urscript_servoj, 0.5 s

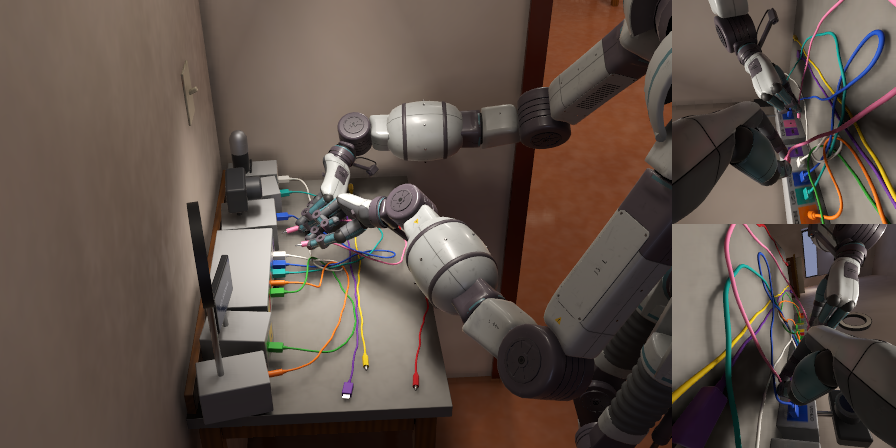R joints 34 28 -22 69 96 -62 -133, 757 -203 26, 66 34 -67, -33 93 15, 0, tips 19 49 153, 25 69 155, 9 54 80. L joints 33 18 -56 99 -22 -48 -7, 696 -65 86, 78 32 -53, -44 89 -11, 0, tips 19 -44 153, 24 -70 155, 9 -55 83. Torso joints 563. Base. Camera 327 1274 1084, 19 -80 -57, -98 -21 -4
servoj([0.5958, 0.4930, -0.3854, 1.2072, 1.6682, -1.0900, -2.3199]) # right
rq_move(255) # right
set_thumb([0.019, 0.049, 0.153]) # right
set_index([0.025, 0.069, 0.155]) # right
set_middle([0.009, 0.054, 0.080]) # right
servoj([0.5744, 0.3184, -0.9780, 1.7239, -0.3762, -0.8315, -0.1173]) # left
rq_move(255) # left
set_thumb([0.019, -0.044, 0.153]) # left
set_index([0.024, -0.070, 0.155]) # left
set_middle([0.009, -0.055, 0.083]) # left
set_torso([0.563])
set_base([0.000, 0.000, 0.0000])

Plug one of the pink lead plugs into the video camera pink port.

servoj([0.5369, 0.5573, -0.4375, 1.3856, 1.5876, -1.0276, -2.0531]) # right
set_thumb([0.021, 0.055, 0.152]) # right
set_index([0.025, 0.062, 0.154]) # right
set_middle([0.009, 0.055, 0.082]) # right
servoj([0.5738, 0.3182, -0.9782, 1.7227, -0.3761, -0.8312, -0.1169]) # left
set_thumb([0.020, -0.051, 0.151]) # left
set_index([0.025, -0.064, 0.154]) # left
